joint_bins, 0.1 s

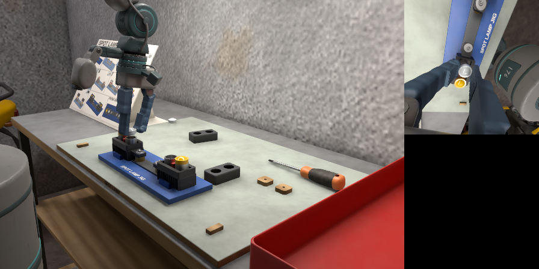R joints 9 18 128 -2 44 -94, 388 -62 101, -17 1 -99, -98 7 17, 25. Torso joints 133. Base. Camera -69 -811 362, 65 69 -30, 73 -68 0

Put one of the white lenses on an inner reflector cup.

128 129 129 128 127 128 58 128 128 128 128
